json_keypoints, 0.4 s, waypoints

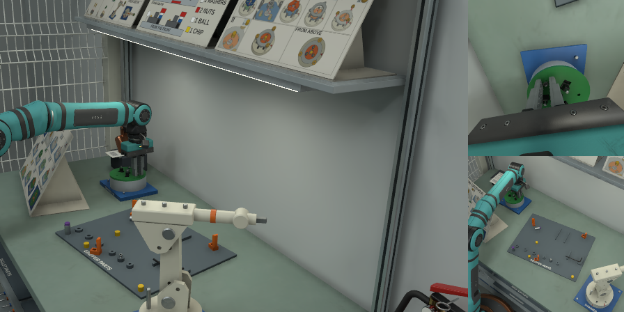R 858 -65 78, 0 -1 -100, -98 21 0, 14. Base. Camera -455 -1405 797, 78 54 -33, 58 -81 4
{"arm": {"points": [857.9, -64.2, 197.6, 874.9, -68.4, 77.6, 841.1, -61.3, 77.6]}, "base": [0.0, 0.0, 0.000]}

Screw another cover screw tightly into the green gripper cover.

{"arm": {"points": [857.1, -65.1, 197.4, 869.5, -52.8, 77.4, 845.8, -77.8, 77.4]}, "base": [0.1, 0.1, 0.000]}
